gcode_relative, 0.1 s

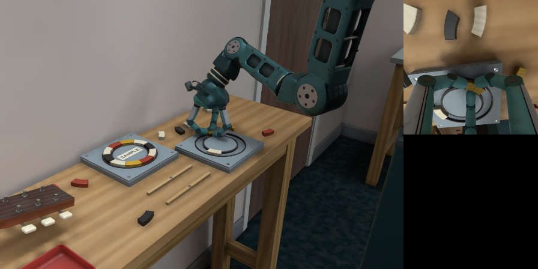R 400 -51 20, 0 0 -100, -68 -73 0, 18, tips 0 -16 135, 14 8 137, -17 10 137. Base. Camera -85 801 508, 46 -77 -45, -85 -53 3

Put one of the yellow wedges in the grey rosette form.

G91 G1 X0.0 Y0.0 Z0.0 A0.0 B0.0 C0.0 S2.7
M100 (index) 1.5 0.5 0.9
M100 (middle) -1.5 0.5 1.0
